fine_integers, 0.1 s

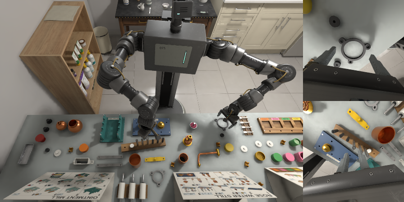R 569 -99 188, 0 0 -100, 87 -49 0, 28. L 344 433 44, 0 0 -100, -80 -60 0, 104. Base. Camera 911 -43 1090, -54 -6 -84, -12 99 1
56876,-9923,18775,-27097,-15885,65,2800,34419,43343,4432,-28107,13991,19,10351,0,0,0

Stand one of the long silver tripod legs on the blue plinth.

57130,-9878,17846,-27128,-15901,-12,2800,34414,43304,4450,-28107,13993,21,10351,7,1,3
